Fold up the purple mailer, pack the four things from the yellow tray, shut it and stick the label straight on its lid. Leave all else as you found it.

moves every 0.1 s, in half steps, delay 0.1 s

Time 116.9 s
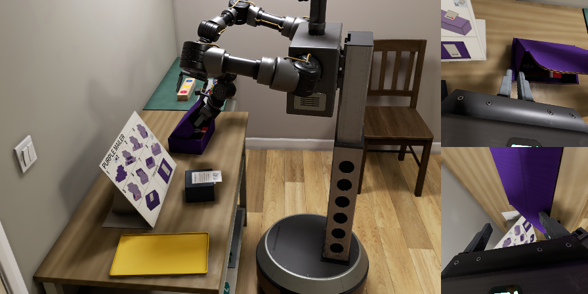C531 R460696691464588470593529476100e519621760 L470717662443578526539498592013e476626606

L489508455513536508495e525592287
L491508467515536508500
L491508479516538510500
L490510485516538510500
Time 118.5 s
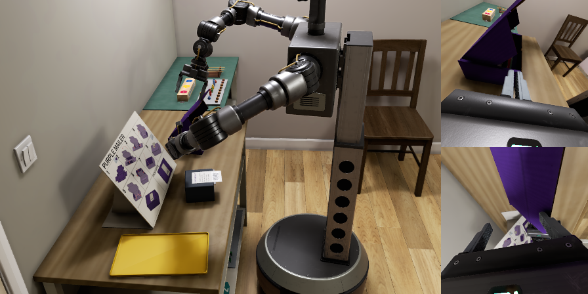C531 R459696691465589470593529476100e519621760 L465734659522534591597500476006e488669556

hold
hold
L504500512
R500500502502498500500 L509502529
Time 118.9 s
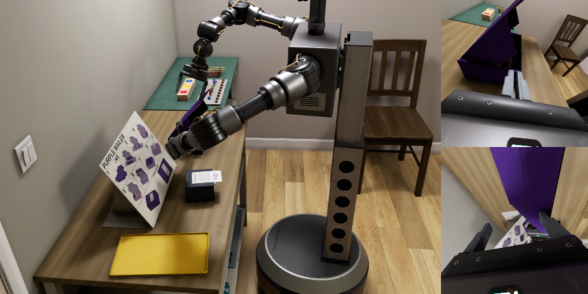C531 R459696691465589470593529476100e519621760 L465734658522534591597500476006e488669556

L516508550500498500500
R500502502500498500500 L520514564
R508510501500498498500 L517520556
R522526497499498494500 L507526533
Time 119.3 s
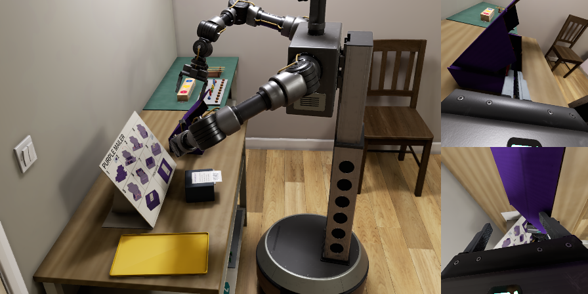C531 R459696691465589470593529477100e519621760 L468735668522534591597500477006e487672561

R527540490498500490500 L502522514
R527546481496500488500e491526491 L502514502
R519550477496500485500e487528482
R508554474495500481500e484532474
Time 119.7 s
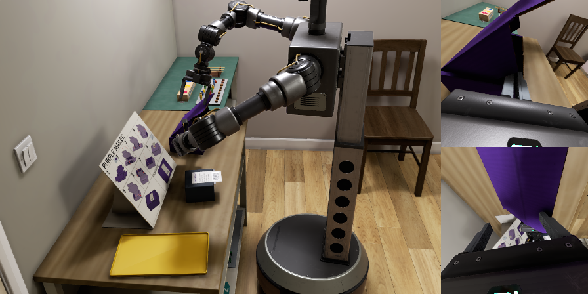C531 R465703689471590469595523478100e518625760 L469738672522534592597501477006e486675565

R503560471495500479500 L500512500
R505564465495502481496
R498562472496502486500
R487558484497502492487 L500512498
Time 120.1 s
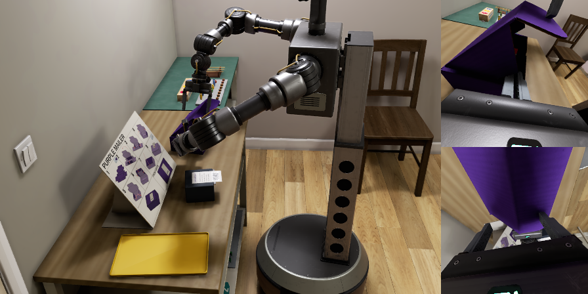C531 R467713684485593466597507478097e515632754 L469738672522534592597501477006e486675565

R479546495499502504500 L499512496
R474532502503502516482 L500512498
R477524506503502520500
R478516503503502516492
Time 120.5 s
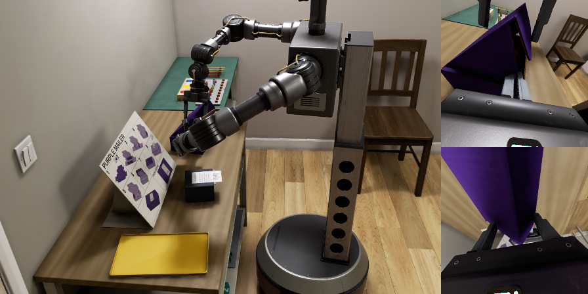C531 R465723682485593465597507478071e513639751 L469738672522534592597501477006e486675565

R484514503502500510500 L499506494
R486510502501500506500 L498496490
R490508504501502504497 L494484473
R494506503503502504500 L488474451
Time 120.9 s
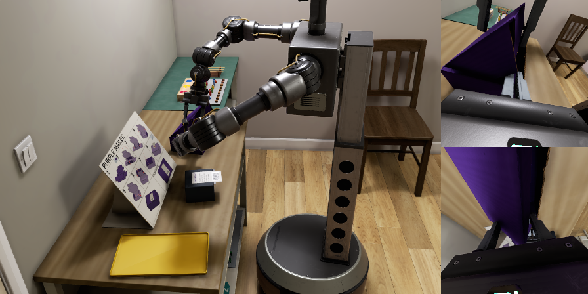C531 R462725683478592466596515478063e513640752 L469738672522534591597500477006e486675564

R502512502503500506497 L495468446
R508520499504500510500 L507468456
R512528498502500514500 L525462453e518468449
R512534500502500514500 L537450439e527452431
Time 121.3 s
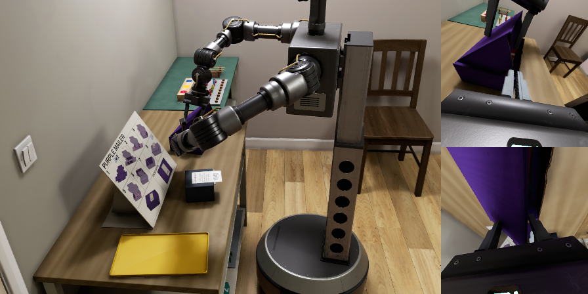C531 R462726682473591468595520478058e513641753 L469732662521535591597500477006e488669556

R512538500504500510500 L537450437
R512540500502500502506e500522498 L531460451
R510536500498500486500e496512488 L518478473
R508530501493502467516e495514483
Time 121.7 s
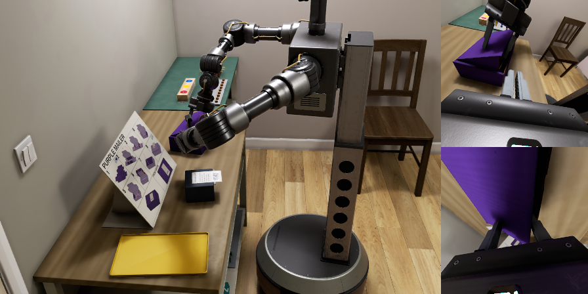C531 R465732682466589469593528478058e514646754 L476722650521535591597501478006e494661542

R508524501491502459500e492518477
R510516498492500463500e494510477
R510512500493500471500
R508512501497500478500 L502498500
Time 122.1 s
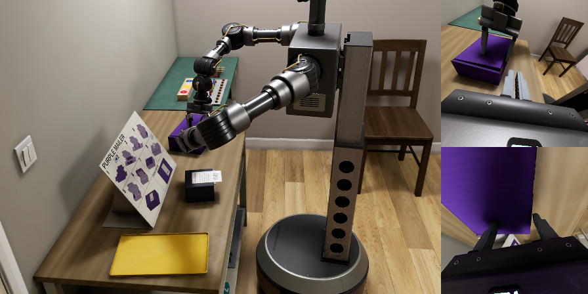C531 R467737681486592464597505477074e513648750 L477721649522535591597500477006e495660541

R506512501498500486500
hold
hold
hold
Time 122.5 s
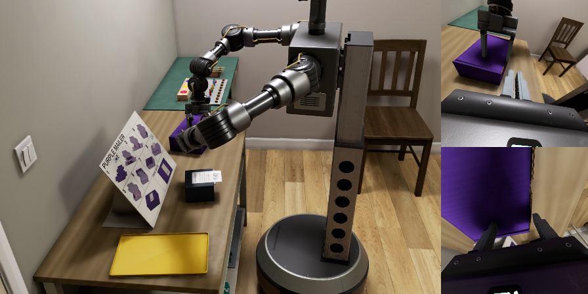C531 R468737681495592462597496477074e512649748 L477721649522535591597500477006e495660541

hold
L498500500
hold
L498502500
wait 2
R500504500 L500500500502498498524
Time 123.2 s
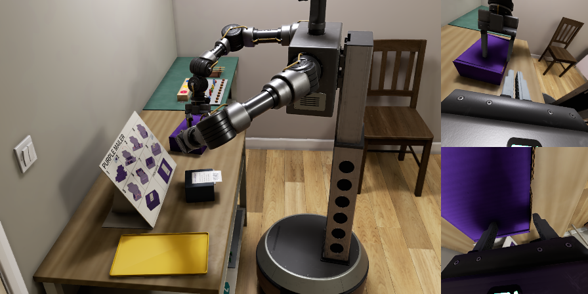C531 R468737681495593462597496477074e512649748 L477721649522535591597500477006e495660541

R500490502 L507498491503494491500
R499472508500500498460 L517496479505488483500
R494462541498502500460 L534492458513478468500
R492464578495504505460 L549488440519470454500
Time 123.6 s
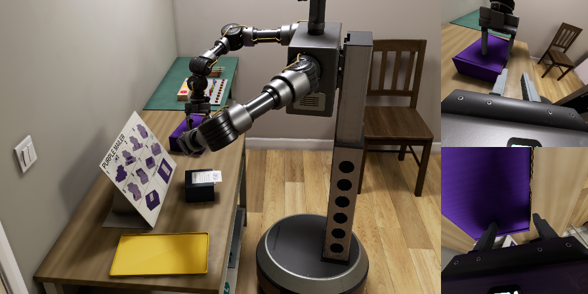C531 R468735682496593462597495477072e512647749 L478721647519531593598494481030e498661538

R490472601493506505471 L559488428521462444500
R487480611491508506500 L563488423524458437500
R487484611493506505500e541492581 L558490418524458437500
R488486603493506507500e542488572 L549494415524458437500
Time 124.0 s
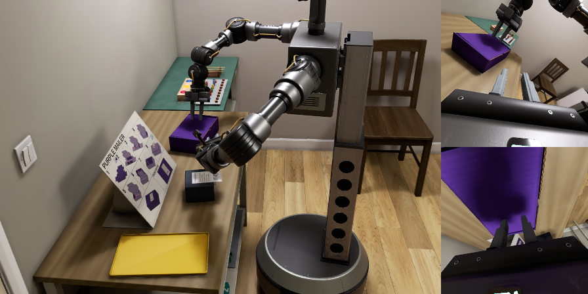C531 R466729701491590458596497473028e519644766 L490719633503513599591458503030e516665523

R488486579495504505500 L541500414526456435500
R494492552496504503500 L531506416526456437500
R496496527 L521514414526456437500
L510520413526458435500
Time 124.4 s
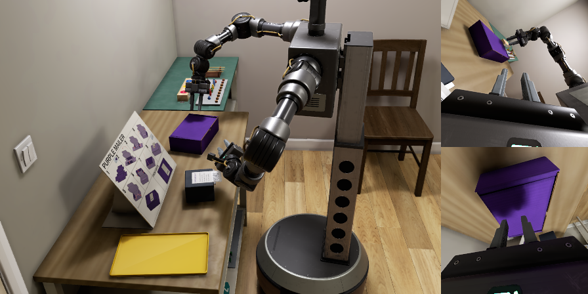C531 R464726718486588455595500470028e525643777 L498718615474501597559421516030e531664513

L502524413526458435500
L498528411524456437500
L499528415523458440500
L498526425520462446500
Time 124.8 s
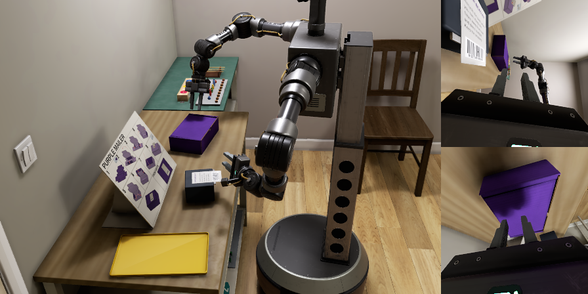C531 R463726720486588455595500470028e526643778 L499723597446503584512401512030e538664511

L499520445516472459500
L501514465510482474500
L499508484
L499502496501498496500
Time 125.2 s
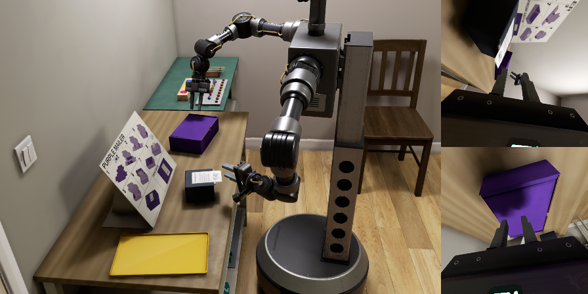C531 R463726720486588455595500469028e526643778 L499727585433513573481402499030e541662509

hold
hold
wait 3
L502500500
hold
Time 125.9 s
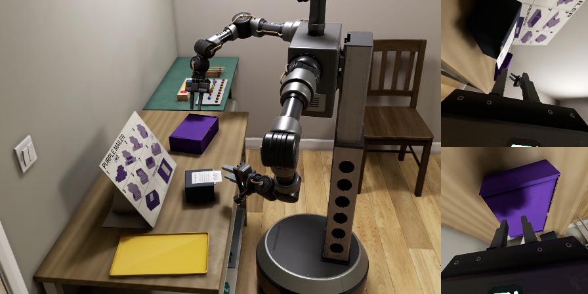C531 R463726720486588455595500469028e526643778 L499727584432514572479402499030e541661509

hold
hold
L499518504
L495536509500500500497e482538515
L485546519
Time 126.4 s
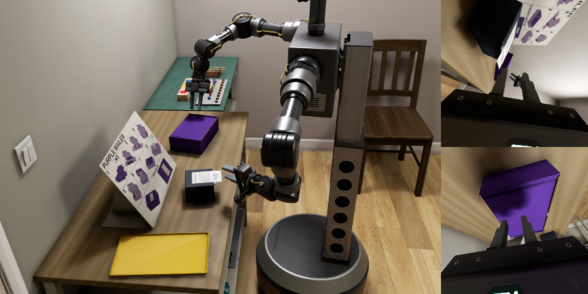C531 R463726720486588455595500470028e526643778 L499728584432514572479402499030e541663509

L476544526
L474530528500500500497
L474512526
L484502517498500500497
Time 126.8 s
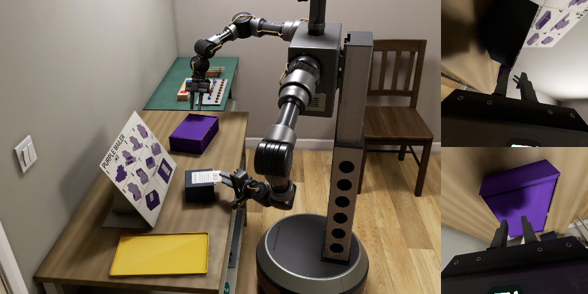C531 R463726719486588455595500469028e526642778 L495737589432513572479402498024e536672514

L493500507
L500500500500500500497
hold
L502500500500500500497
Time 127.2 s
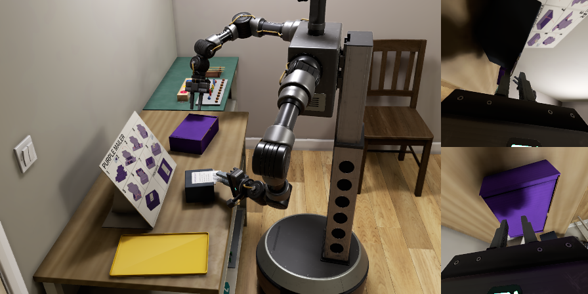C531 R463726720486588455595500469028e526642778 L493737591432513572479402499018e535673514

hold
L500500500500500500497
hold
L500500500500500500497
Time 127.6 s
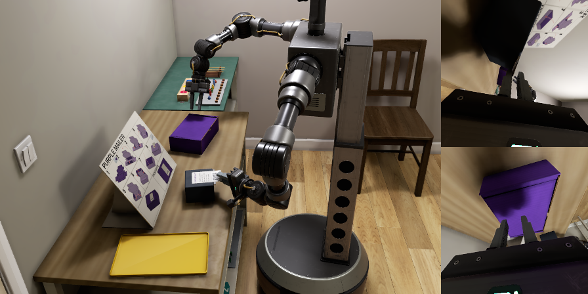C531 R463726720486588455595500469028e526642778 L493737591432513572479402499012e535673514

hold
L500500502500500500497
hold
hold
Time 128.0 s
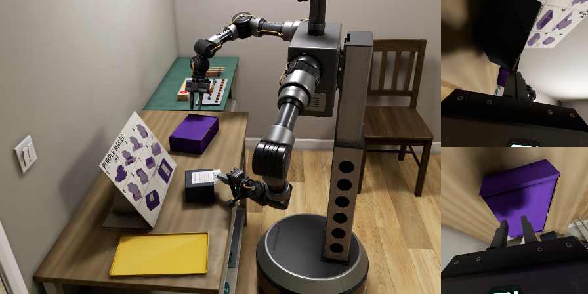C531 R463726720486588455595500469028e526642778 L493737591432513572480402499000e535673514

hold
hold
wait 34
L500500500499500496500
L500490500500500490500
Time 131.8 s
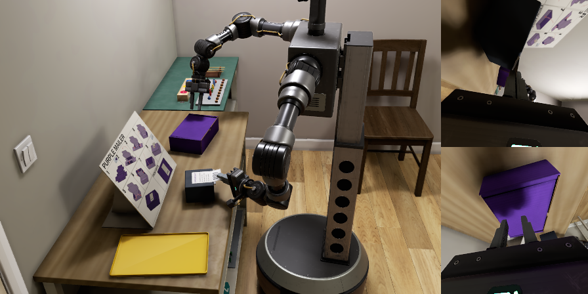C531 R463726720486588455595500469028e526642778 L493737591432513572480402498000e535673514

L498480500501500482500
L494466501502500473500
L490456500503500467500
L492446501503500467500
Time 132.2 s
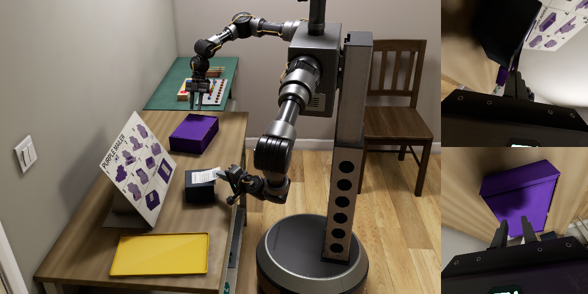C531 R463726719486588455595500469028e526642778 L492734591434521572468405498000e537665511

L494438501502500471500
L491424507500502476500
L487416522501504480500
L481436562502506486500
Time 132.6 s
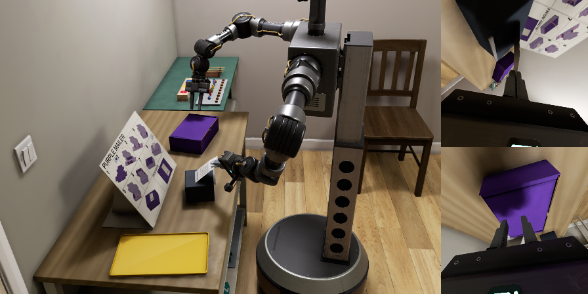C531 R463726720486588455595500469028e526642778 L490720592440533573448414497000e545647506

L476466601501510494500
L471488622500512498500
L468498629500514498500
L470502630500514500500e399580553
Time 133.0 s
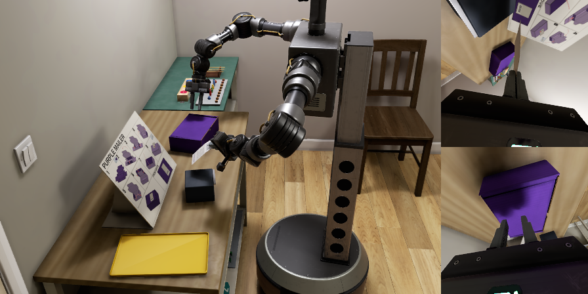C531 R463726720486588455595500469028e526642778 L486711610447537576443418500000e539650508

L472500632500512500500
L472500632500512500500
L472500630500512500500
L470500628500512500500
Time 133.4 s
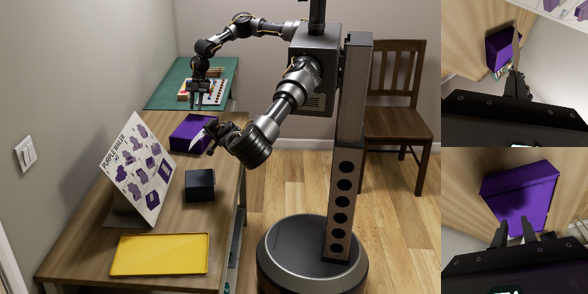C531 R463726720486588455595500469028e526642778 L480712638455537581443418505000e518666521

L472500630500512500500e404534606
L472500630500512500500
L472500630498512500500
L472502630498514500500
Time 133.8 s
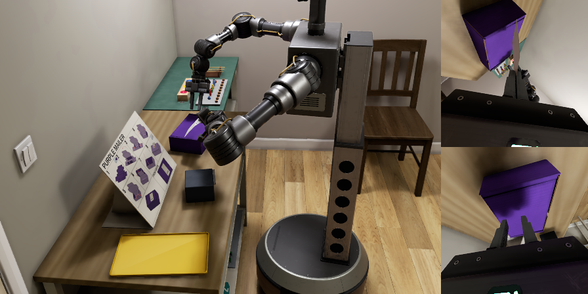C531 R463726720486588455595500469028e526642778 L473712666462536585443418510000e498674543

L472500628500512500500
L474500618500512500500e453502611
L478502605500510500500e463498601
L486514565500506500500
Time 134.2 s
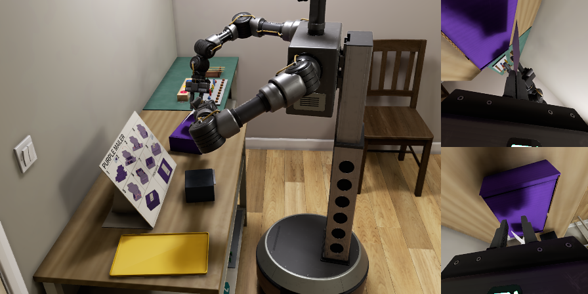C531 R463726720486588455595500469028e526642778 L468712693470537588445418516000e485677568

L494526527
L500520502
L499506496
L500500498
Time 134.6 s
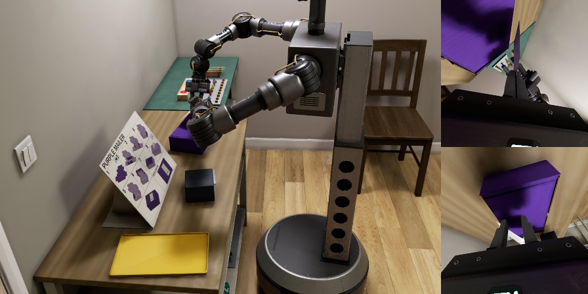C531 R463726720486588455595500469028e526642778 L466716702473537589445418517000e484679577

hold
hold
L502512498
L508526497
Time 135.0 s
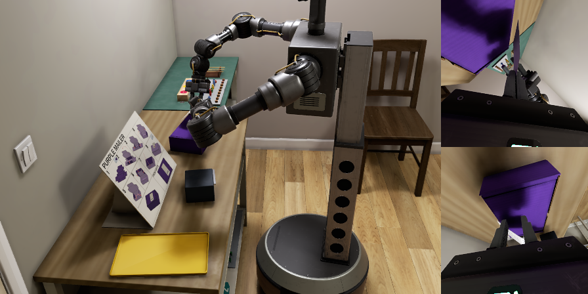C531 R463726720486588455595500469028e526642778 L466716702472537589445418517000e484679577

L517538495
R500500498 L527542492
R496506485 L531548491
R491512467 L527548492
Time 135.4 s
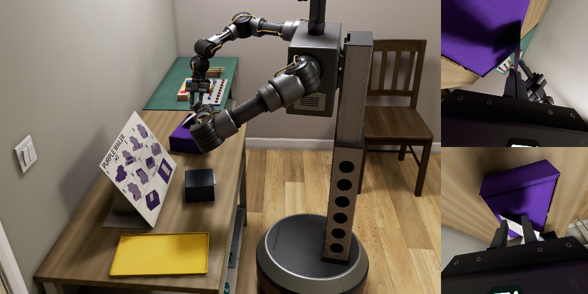C531 R463726720486588455595500469028e526642778 L469723701473537589445418517000e486684577

R485522442500498500500 L519544493e514526500
R480530426 L511536494
R484536440 L506528497
R492540463 L504524499
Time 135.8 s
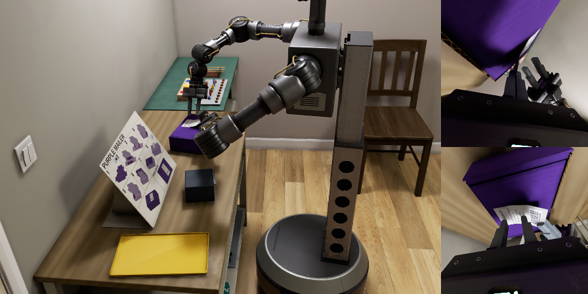C531 R460731709486588455596500470028e521646769 L473732700472537589445418517000e489690576

R498538486 L504514501
R500534498 L502506502500500500512
R500518502
R500518502
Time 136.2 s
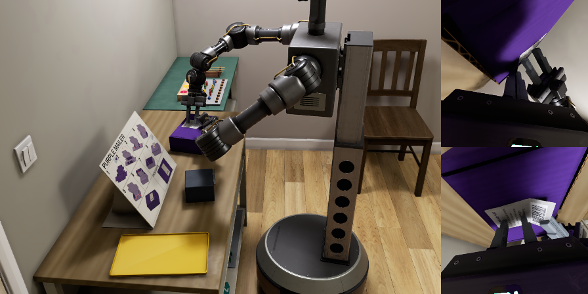C531 R459737704486588455596500470028e519651765 L474735699472537589446418517000e491692576

hold
L500500500
L506498497
L513496492
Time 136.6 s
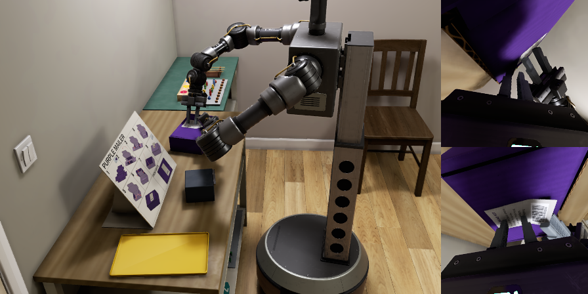C531 R459737704485588455596501470028e519652765 L474735699472537589445418517012e491693576

L520490483
R500514502 L524484472
R502506502 L527474453
R508496501 L529464439
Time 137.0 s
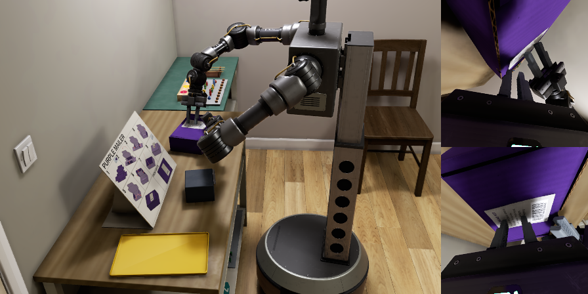C531 R459737704485588455596501470028e519652765 L479733696472537589445418517012e492692572

R529486493 L529458431e511466429
R546480487 L528456433500500500500
R544492487 L522466450
R531512493 L513480470
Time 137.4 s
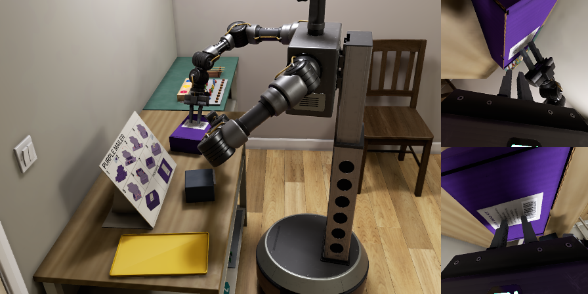C531 R464735702486588455595500470028e520650769 L484725682472537589445418517012e494686558

R515524496 L504492487
R504524499 L499498496
R500516500e499500496
Re497502494
